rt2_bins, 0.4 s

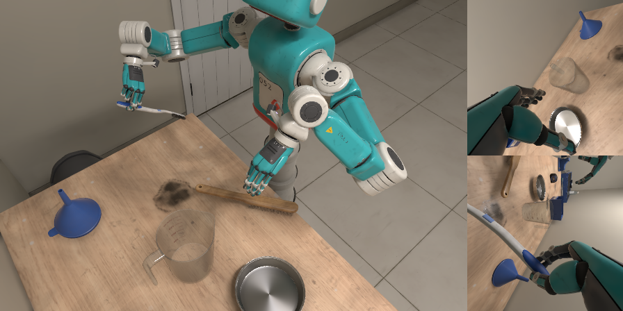R 401 -149 231, 56 -5 -83, 16 99 4, 10, tips 10 21 82, 16 41 83, 4 41 82, -6 26 38, -14 27 34. L 309 221 260, 0 0 -100, -100 0 0, 63, tips 10 8 81, 14 -69 82, 3 -70 83, -8 -70 80, -19 -69 68. Camera 603 502 814, -39 -50 -77, -78 62 0

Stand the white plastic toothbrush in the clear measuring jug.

0 142 184 177 128 72 115 255 128 128 128 128 128 128 128 128 128 128 128 128 128 128 128 128 128 128 128 128 128 0 128 128 128 128 128 128 128 128 128 128 128 128 128 128 128
